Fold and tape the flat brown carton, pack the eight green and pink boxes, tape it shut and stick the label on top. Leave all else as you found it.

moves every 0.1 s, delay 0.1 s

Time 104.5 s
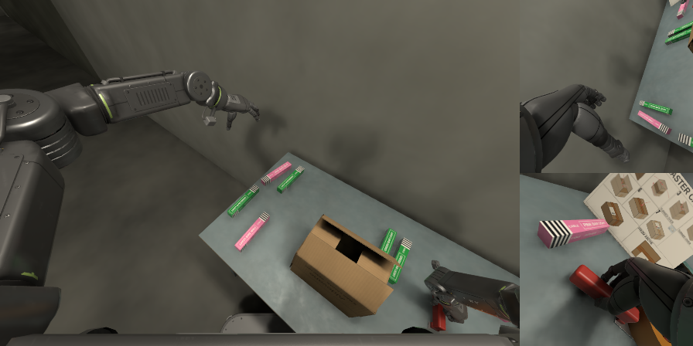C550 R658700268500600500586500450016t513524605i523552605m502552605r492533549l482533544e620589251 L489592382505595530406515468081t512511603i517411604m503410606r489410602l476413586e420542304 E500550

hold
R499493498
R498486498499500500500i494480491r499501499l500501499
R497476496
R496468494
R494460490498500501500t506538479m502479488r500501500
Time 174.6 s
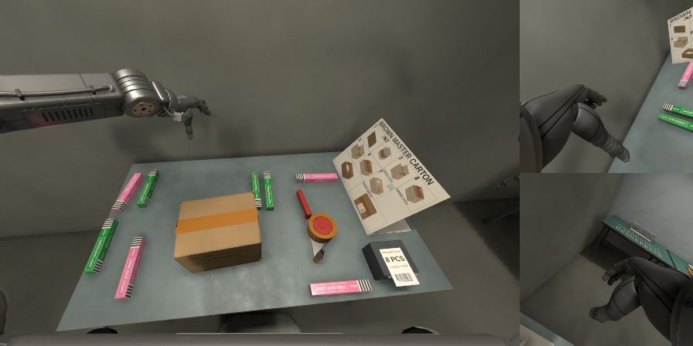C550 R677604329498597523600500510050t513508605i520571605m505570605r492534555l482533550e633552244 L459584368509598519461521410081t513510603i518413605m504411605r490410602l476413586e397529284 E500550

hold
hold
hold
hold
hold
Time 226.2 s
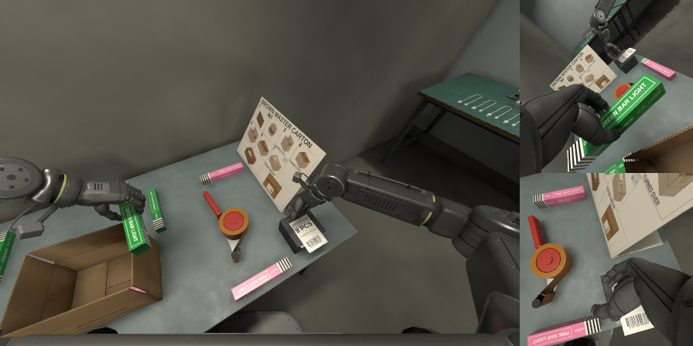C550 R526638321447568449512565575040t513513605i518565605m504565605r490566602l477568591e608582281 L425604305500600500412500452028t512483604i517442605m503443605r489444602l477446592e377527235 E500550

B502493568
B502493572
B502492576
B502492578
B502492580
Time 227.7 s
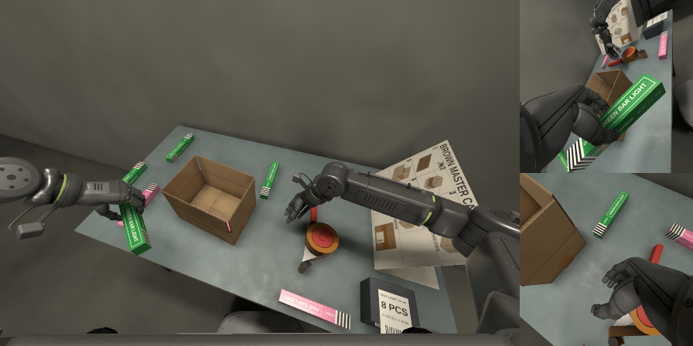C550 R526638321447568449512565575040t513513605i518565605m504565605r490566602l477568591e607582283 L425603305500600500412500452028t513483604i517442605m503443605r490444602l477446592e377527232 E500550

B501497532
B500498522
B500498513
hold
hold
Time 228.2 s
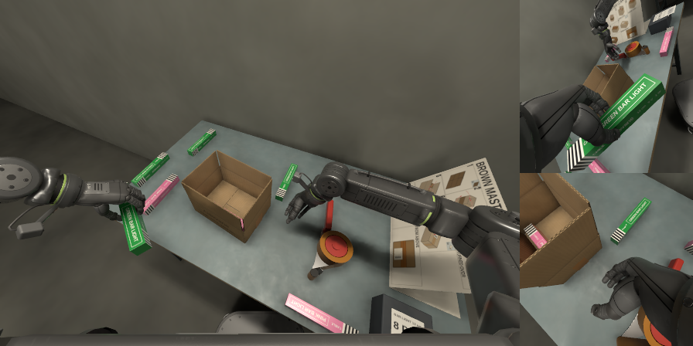C550 R526637321447568449512565575040t513513605i518565605m504565605r490566602l477568591e608582281 L425604305500600500412500452028t513483604i517442605m503443605r490444602l477446592e378527235 E500550

hold
hold
hold
L500491499
L501482499
L501468499
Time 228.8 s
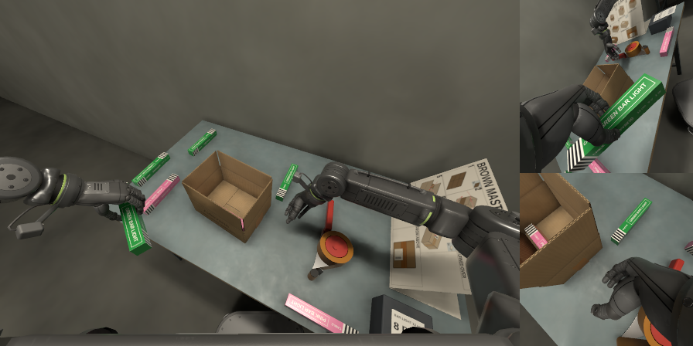C550 R526637321447568449512565575040t513513605i518565605m504565605r490566602l477568591e608582281 L425603305500600500412500452028t513483604i517442605m503443605r490444602l477446592e378527235 E500550

L501458498
L501453498e507483487
L501453498e507484488
L501461499e506488491
L500471499
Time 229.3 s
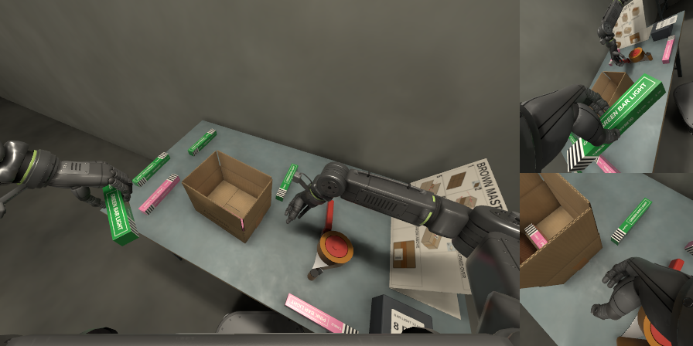C550 R526638321447568449512565575040t513513605i518565605m504565605r490566602l477568591e608582281 L425586305500600501412500452028t513483604i517442605m503443605r490444602l477446592e380520229 E500550

L500483499
Lt501486497r500502499
hold
hold
hold
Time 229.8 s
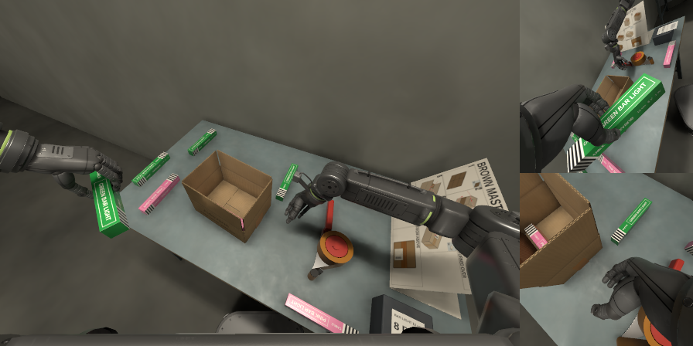C550 R526637321447568449512565575040t513513605i518565605m504565605r490566602l477568591e608582281 L425578305500600500412500452028t513483604i517441605m503443605r490444602l477446592e381518227 E500550

hold
L500501501500498500500e497504502
L498503503499496501500e494511503
L497506506499493502500e491520505
L497509509499491502500e488532508
L500512512499490502500e486544513
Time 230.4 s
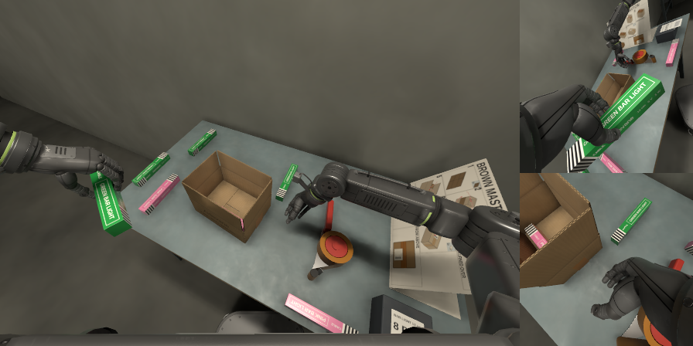C550 R526638321447568449512565575040t513513605i518565605m504565605r490566602l477568591e608582281 L424580307499600499414499448028t514483604i517441605m503443605r490444601l477446592e380522228 E500550

L504514515498490502500e485557519
L509515519498491503500e488562529
L516515522498492503500e494559538
L523515525498493503500e499552545
L531515529497494503500e506545554
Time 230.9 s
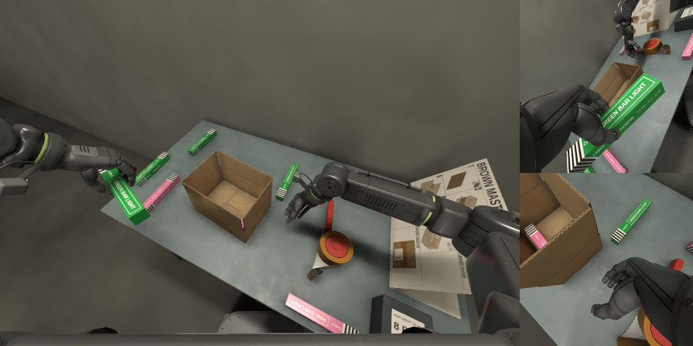C550 R526637321447568449512565575040t513513605i518565605m504565605r490566602l477568591e608582281 L426586314496600496423495437028t514483604i517441605m503443605r490444601l477446592e374544237 E500550

L541514533497495504500e513530563
L553511538497496504500e522516574
L564506541496496505500e531501581
L569500542496496505500t499486497m500506498r500501500e539490581
L568494539497495504500e545482574
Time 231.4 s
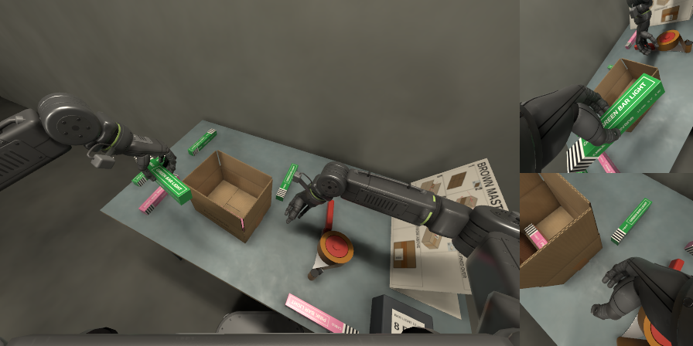C550 R526637321447568449512565575040t513513605i518565605m504565605r490566602l477568591e609582281 L444592329492599489429487431028t514483604i517441605m503443605r490444601l477446592e381557265 E500550

L562489534497494504500e545476563
Re499501501 L553486529497493503500e544472550
L542485524498493502500e538473537
L531485519499494501500e531477526
L520488513499496501500e523482517
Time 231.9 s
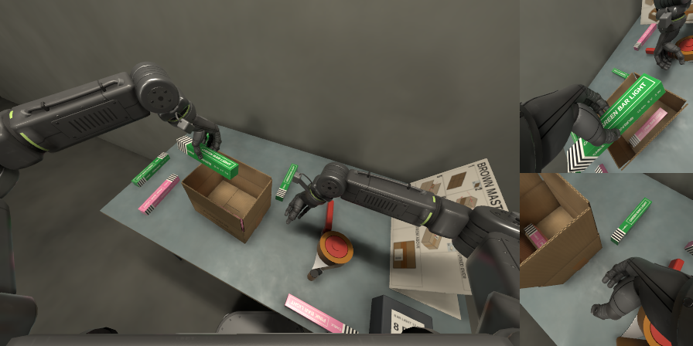C550 R526638320447568449512565575040t513513605i518565605m504565605r490566602l477568591e608582281 L470588344487598482436478426028t513483604i517441605m503443605r490444602l477446592e399547291 E500550

L511492507
L504496502500499500500
hold
hold
hold
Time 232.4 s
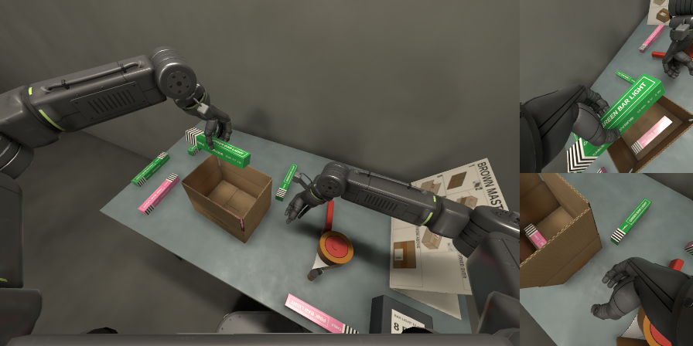C550 R526637320447568449512565575040t513513605i518565605m504565605r490566602l477568591e608582281 L475585348487597481439477424028t513483604i517441605m503443605r490444602l477446592e405542295 E500550

hold
hold
L499500499
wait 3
L500507498
L500516498
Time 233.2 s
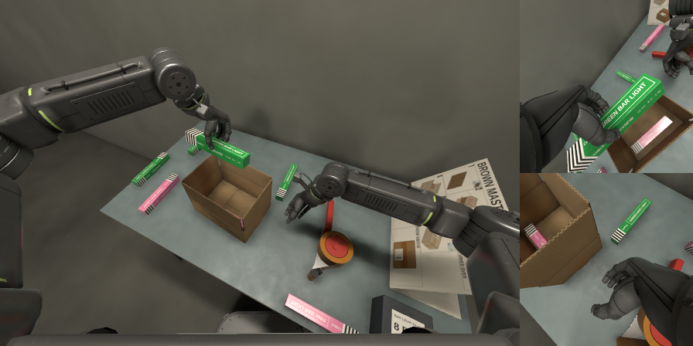C550 R526637320447568449512565575040t513513605i518565605m504565605r490566602l477568591e608582281 L475585348487597481439477424028t513483604i517441605m503443605r490444602l477446592e405542295 E500550

L500530498
L499540499
L499546499
L500545499
L500538498
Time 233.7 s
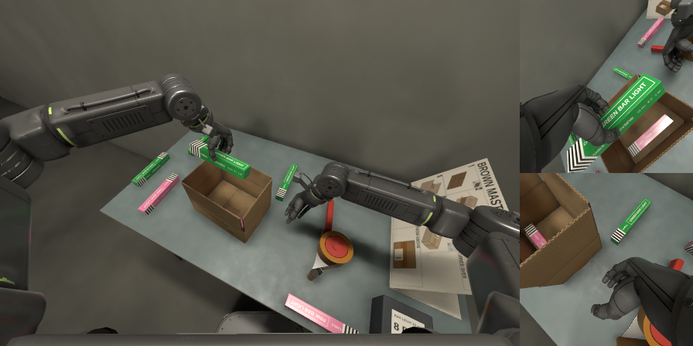C550 R526637320447568449512565575040t513513605i518565605m504565605r490566602l477568591e608582281 L475598348487597481439477424028t513483604i517441605m503443605r490444602l477446592e404549295 E500550

L500528498
L500515498
L500506499
hold
hold
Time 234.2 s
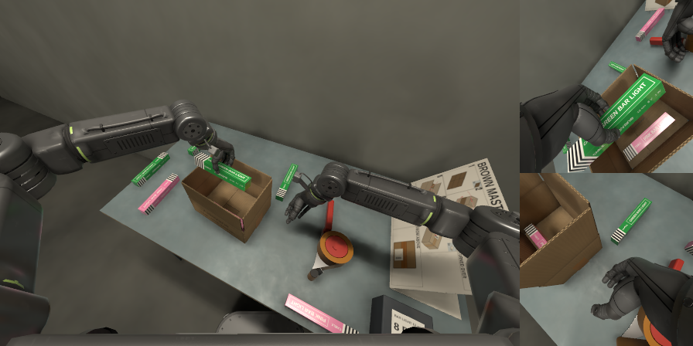C550 R526637320447568449512565575040t513513605i518565605m504565605r490566602l477568591e608582281 L475610348487597481439477424028t513483604i517441605m503443605r490444602l477446592e405554296 E500550

hold
L503510502499501500500e507501505
L506522505498502501500
L507538505497502502500
L504550503496501503500
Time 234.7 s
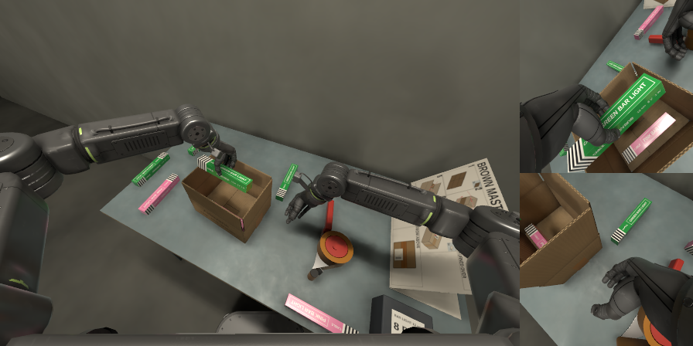C550 R526637320447568449512565575040t513513605i518565605m504565605r490566602l477568591e608582281 L476615349486597480438475425028t513483604i517441605m503443605r490444602l477446592e406555297 E500550

L502558501495500504500
L501562500495500504500
L500563499e520528505
L500561499
L499553498
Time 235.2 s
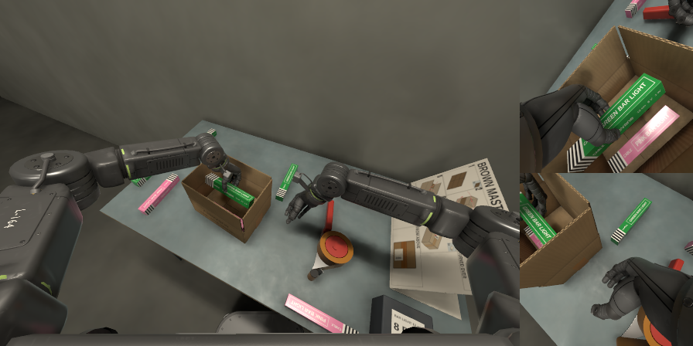C550 R526637320447568449512565575040t513513605i518565605m504565605r490566602l477568591e608582281 L477641350481594473439467428028t513483604i517441605m503443605r490444602l477446592e415567300 E500550

L499545498
L499537498
L500531498
L498524496
L496518493
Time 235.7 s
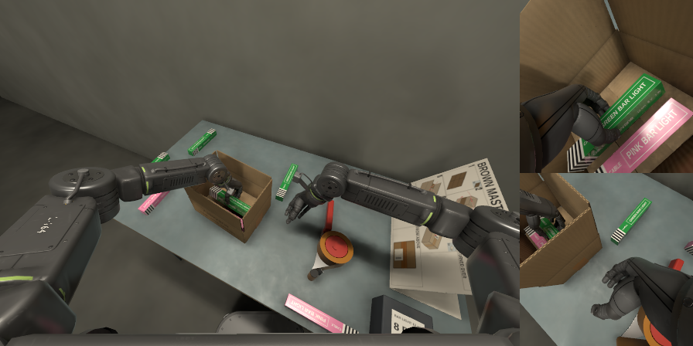C550 R526637320447568449512565575040t513513605i518565605m504565605r490566602l477568591e608582281 L477660350481594473439467428028t513483604i517441605m503443605r490444602l477446592e420577299 E500550

L493511489
L491504486
L489500484
L490499484
L493499488
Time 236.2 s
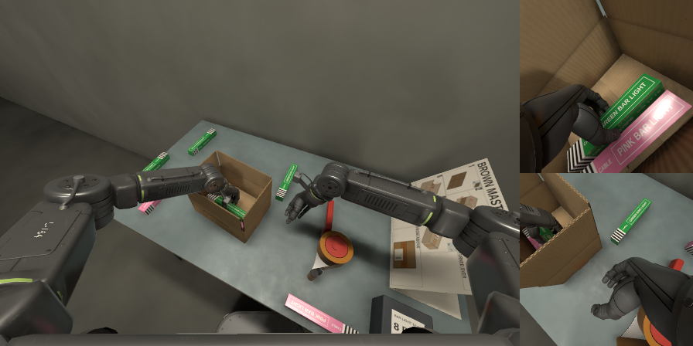C550 R526637320447568449512565575040t513513605i518565605m504565605r490566602l477568591e608582281 L473663345481595473439468427028t513483604i517441605m503443605r490444602l477446592e417579297 E500550

Lt499490498i500504499m500505498
Lt500497500i500501500m500502500r500501500
Lt500501500i500499500m500499500r500499500l500499500
Lt500501500i500499500m500499500r500498500l500498500
Lt500501500i500498500m500498500r500497500l500497500
Lt500502500i500498500m500498500r500497500l500497500
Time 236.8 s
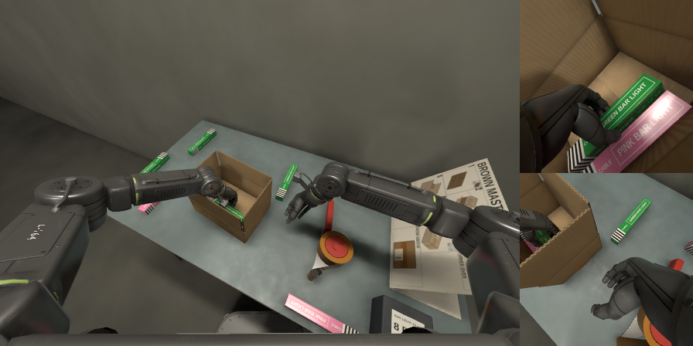C550 R526637320447568449512565575040t513513605i518565605m504565605r490566602l477568591e608582281 L472663343481595473439468428032t513485605i517440605m503442606r490443602l477445592e415579296 E500550

Lt500505500i500495500m500493500r500493500l500493500
Lt500504500r500493500l500489500
Lt500501500
hold
Li500499500l500498500
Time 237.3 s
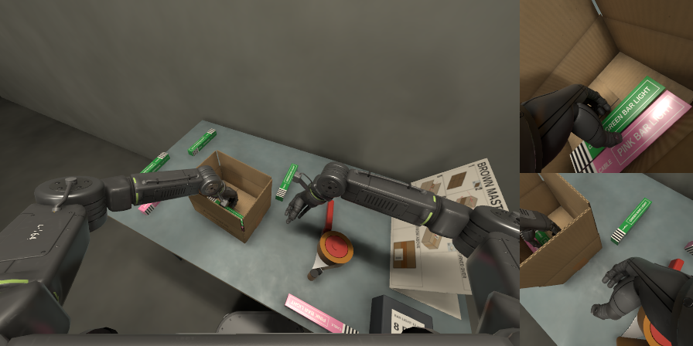C550 R526637320447568449512565575040t513513605i518565605m504565605r490566602l477568591e608582281 L472663343481595473439468428042t513489605i517435605m503434606r490434602l477434592e415579296 E500550

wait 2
L499491499t500502500i500497500m501497500r500497500l500498500
L500481499t500507500i500492500m501492500r500492500l501495500e495488502
L500468500i500493500l501495500e493480504
L501459502e492477504
L503450504
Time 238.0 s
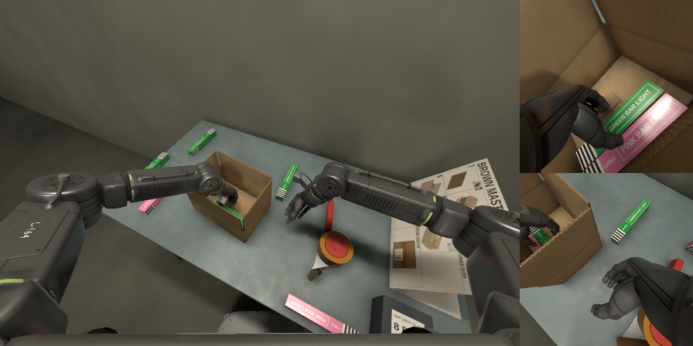C550 R526637320447568449512565575040t513513605i518565605m504565605r490566602l477568591e608582281 L472658343481595474439468427053t513493605i518428605m504428606r490427602l477427592e413575296 E500550

L504444505l500498500
L505440505501500499500
L504439504503500498500
L503441503504500497500
L502444502505500496500e488474496
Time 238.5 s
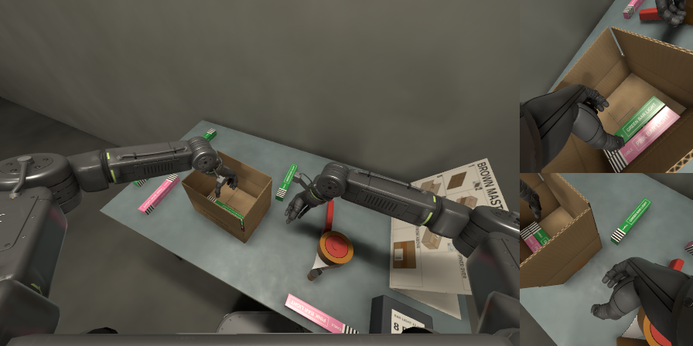C550 R526637320447568449512565575040t513513605i518565605m504565605r490566602l477568591e608582281 L474634345482595475439470427056t513495605i518426605m504426606r490426602l477426592e408564297 E500550

L501447501504500496500
L501452500503500497500
L501462499502500499500
L500472499
L500484499
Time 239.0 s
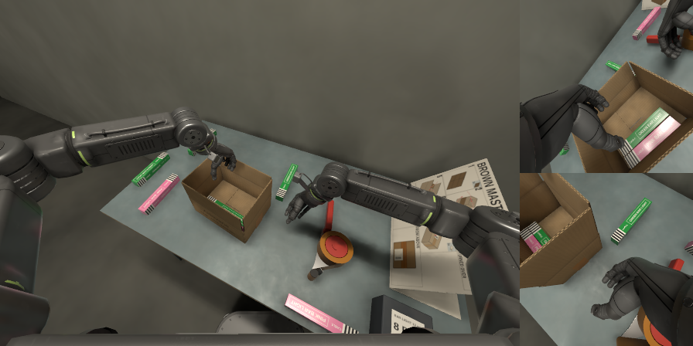C550 R526637320447568449512565575040t513513605i518565605m504565605r490566602l477568591e608582281 L475612347487597481438477425056t513495605i518426605m504426606r490426602l477426592e404554295 E500550

hold
hold
hold
hold
B499499496
B498498492
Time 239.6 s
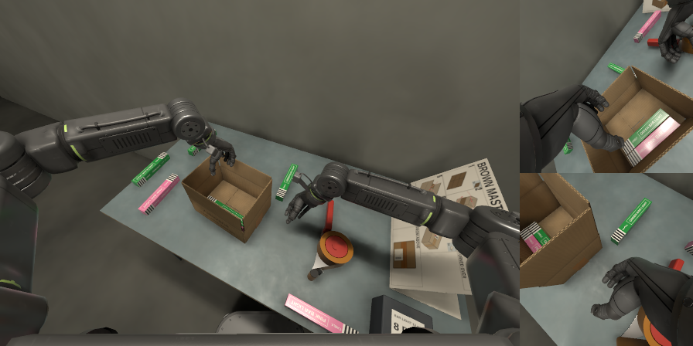C550 R526637320447568449512565575040t513513605i518565605m504565605r490566602l477568591e608582281 L475608347487597481438477425056t513495605i518426605m504426606r490426602l477426592e404553295 E500550

B498498493
hold
hold
L498500500
hold
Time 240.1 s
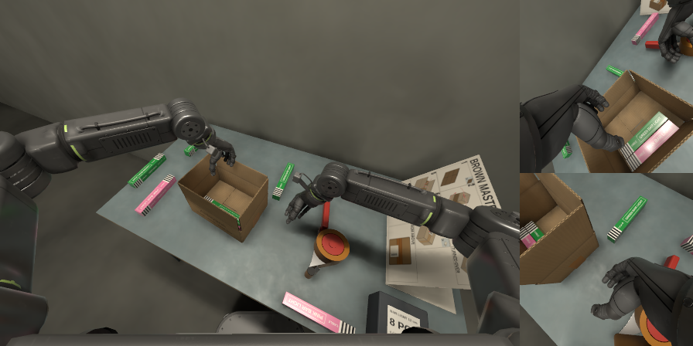C550 R526637321447568449512565575040t513513605i518565605m504565605r490566602l477568591e608582281 L474608347487597481438477425056t513495605i518426605m504426606r490426602l477426592e403553295 E500550

hold
hold
L499499499500499500500
L492501501501495499500
L481503503502490499500
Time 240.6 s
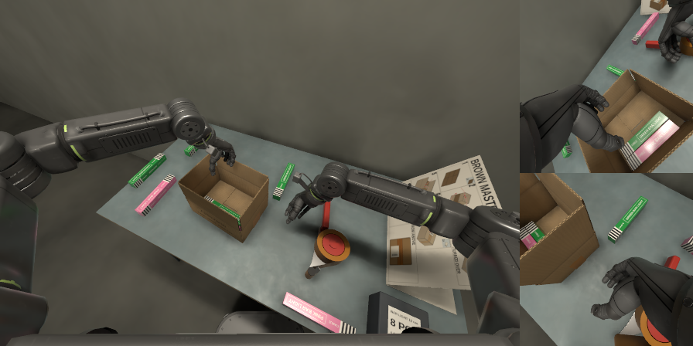C550 R526637320447568449512565575040t513513605i518565605m504565605r490566602l477568591e608582281 L474608347487597481438477425056t513495605i518426605m504426606r490426602l478426592e404553295 E500550

L468506505504482498500
L457507507505476497500
L449509509505471497500
L445510510506469497500
L444510510506468497500
